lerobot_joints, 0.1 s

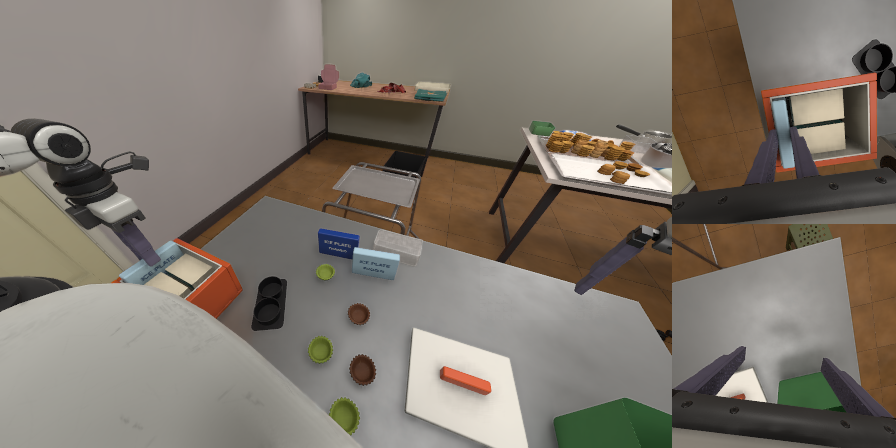R joints 98 36 -90 74 -85 96 -131, 558 -241 182, 0 0 -100, -19 -98 0, 128. L joints 71 129 -79 114 99 -82 -6, 162 586 133, 0 -1 -100, 15 -99 0, 22. Torso joints 344. Base. Camera 139 49 521, 61 44 -66, 58 -81 0
{"right_j1.pos": 98.2, "right_j2.pos": 36.3, "right_j3.pos": -90.0, "right_j4.pos": 73.8, "right_j5.pos": -85.1, "right_j6.pos": 96.2, "right_j7.pos": -131.4, "right_grip.pos": 100, "left_j1.pos": 71.4, "left_j2.pos": 129.3, "left_j3.pos": -78.9, "left_j4.pos": 114.3, "left_j5.pos": 99.5, "left_j6.pos": -82.4, "left_j7.pos": -5.9, "left_grip.pos": 17, "t1.pos": 343.7, "forward.pos": 0.0, "left.pos": 0.0, "turn_left.pos": 0.0}

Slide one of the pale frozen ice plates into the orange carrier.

{"right_j1.pos": 98.2, "right_j2.pos": 36.4, "right_j3.pos": -90.0, "right_j4.pos": 73.9, "right_j5.pos": -85.1, "right_j6.pos": 96.2, "right_j7.pos": -131.4, "right_grip.pos": 100, "left_j1.pos": 71.4, "left_j2.pos": 129.5, "left_j3.pos": -80.2, "left_j4.pos": 114.9, "left_j5.pos": 98.8, "left_j6.pos": -80.8, "left_j7.pos": -5.7, "left_grip.pos": 25, "t1.pos": 343.8, "forward.pos": 0.0, "left.pos": 0.0, "turn_left.pos": 0.0}
